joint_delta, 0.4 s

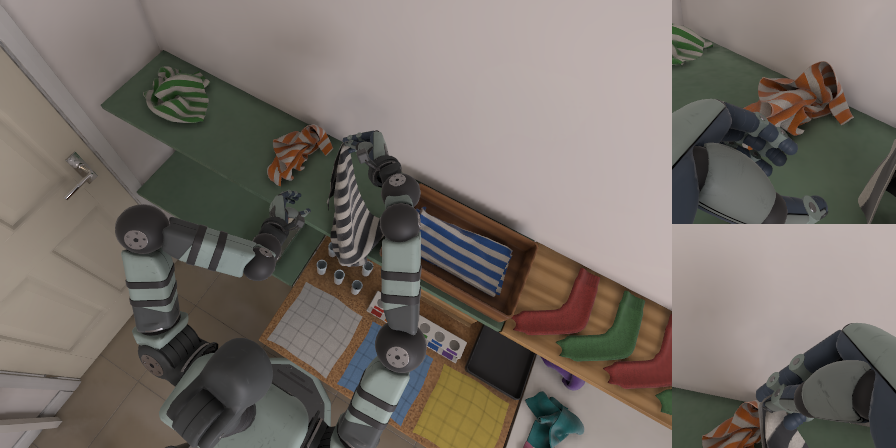R joints 130 3 90 39 50 -26 -5, 613 92 755, 0 87 -49, 100 0 1, 0, tips 10 40 104, 18 39 104, 3 44 108, -11 38 102. L joints 150 24 58 127 79 18 88, 527 161 539, 73 -35 -58, -44 -90 -1, 37, tips 13 -15 105, 17 -64 106, 4 -65 105, -11 -65 102. Torso joints 837. Base. Camera 140 -111 1431, 39 17 -91, 51 -86 6

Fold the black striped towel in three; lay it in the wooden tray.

R501497499497500500501500t508531483i497482490m502486492 L509364470452518426631501t500500500m500500500 B500500500
